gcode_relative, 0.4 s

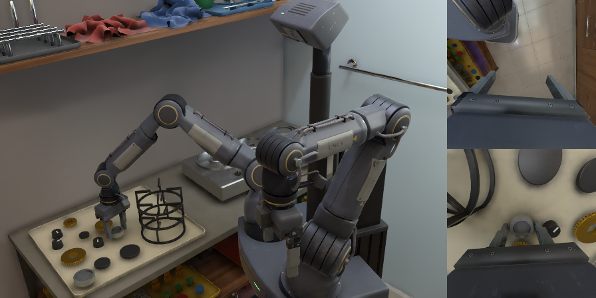R 524 -398 830, 0 0 -100, 83 56 0, 56. L 218 306 1168, 0 0 -100, 0 100 0, 110. Base. Camera 531 1015 1781, -25 -86 -44, -95 30 -5

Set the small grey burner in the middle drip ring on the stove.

T1 G91 G1 X0.0 Y0.0 Z0.0 A0.0 B0.0 C0.0 S36.8
